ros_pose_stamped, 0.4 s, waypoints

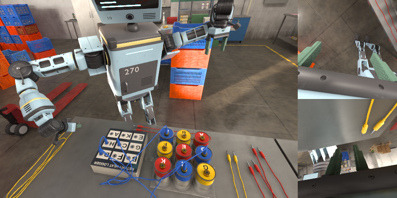R 125 -459 75, -61 41 -68, -57 -82 1, 26. L 328 376 439, 1 0 -100, 0 -100 0, 110. Base. Camera 904 -326 710, -74 35 -58, 45 89 -4
right_pose: {position: {x: 0.1255, y: -0.4589, z: 0.0751}, orientation: {x: -0.874, y: 0.274, z: 0.383, w: 0.116}}
right_gripper: {position: 0.0264}
left_pose: {position: {x: 0.3280, y: 0.3762, z: 0.4388}, orientation: {x: 1.000, y: 0.000, z: 0.003, w: 0.002}}
left_gripper: {position: 0.1100}
base: {forward: 0.0000, left: 0.0000, turn_left: 0.000}

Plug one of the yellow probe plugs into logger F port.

right_pose: {position: {x: 0.0817, y: -0.4983, z: 0.0430}, orientation: {x: -0.826, y: 0.299, z: 0.451, w: 0.158}}
left_pose: {position: {x: 0.3282, y: 0.3762, z: 0.4387}, orientation: {x: 1.000, y: 0.000, z: 0.003, w: 0.002}}
base: {forward: 0.0002, left: 0.0000, turn_left: 0.000}
